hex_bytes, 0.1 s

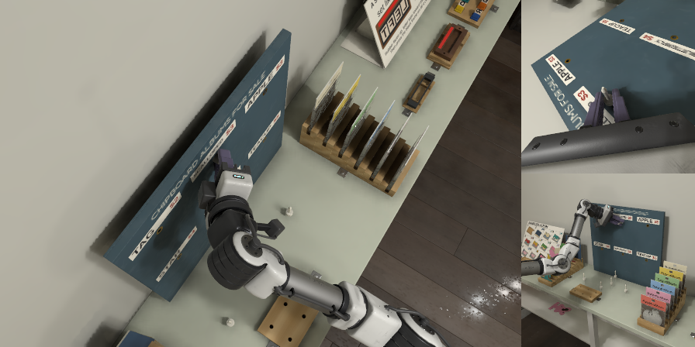R -70 774 333, -15 46 88, -32 82 -48, 17. Base. Camera 1162, 0 93 37, 100 0 0

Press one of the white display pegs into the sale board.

82F7FF7DA800800800FF9805800800
